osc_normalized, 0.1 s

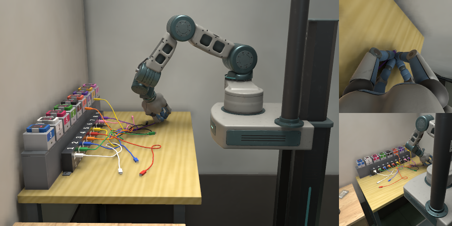R 376 -307 23, -26 -65 -71, -96 24 13, 10, tips 0 -16 157, 11 0 158, 0 12 158, -12 0 158. Base. Camera 267 1257 479, 5 -96 -27, -100 -5 0

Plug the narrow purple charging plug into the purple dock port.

[-0.001, 0.000, 0.010, 0.000, 0.000, 0.000, 1.00, 0.000, 0.000, 0.000, -0.006, 0.000, 0.001, 0.000, -0.009, -0.001, 0.000, 0.000, 0.000, 0.000, 0.000, 0.000]
